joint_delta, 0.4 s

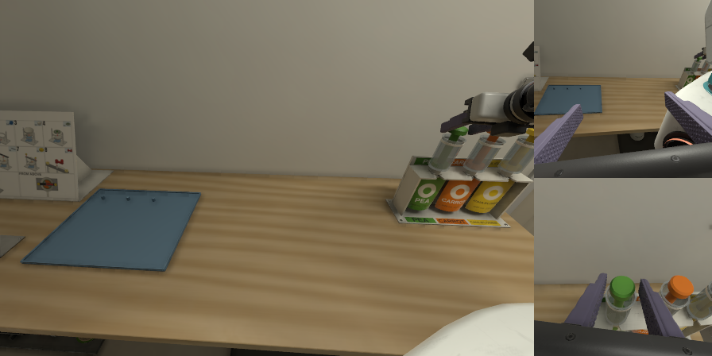R joints 125 116 -93 112 -125 77 32, 360 -711 1153, 60 -55 -58, -68 -74 1, 50. L joints 121 128 -36 130 -18 87 12, 150 273 1325, 68 -65 -34, -61 -76 25, 128. Torso joints 384. Base. Head -29 36. Camera 147 -43 1369, 71 -39 -59, -48 -87 0

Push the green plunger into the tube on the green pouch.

R505520573513547552448500 L500500501500501500500500 B500500500
